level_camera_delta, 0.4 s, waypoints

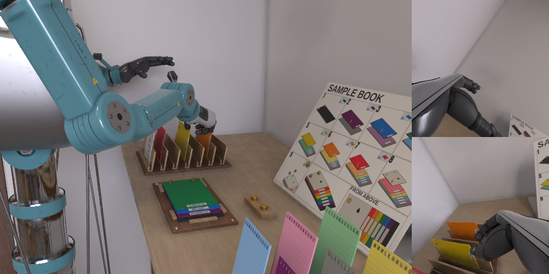R -37 258 1094, -34 56 75, 94 21 27, 14, tips 15 32 125, 21 62 126, 4 62 125. L -154 98 1241, 75 6 -66, -63 34 -70, 96, tips 15 12 123, 21 -106 124, 4 -106 125. Base. Camera 384, 0 25 97, 100 1 0

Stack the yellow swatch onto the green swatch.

R483528536500500500499t500500500i500500500m500500500 B500500500
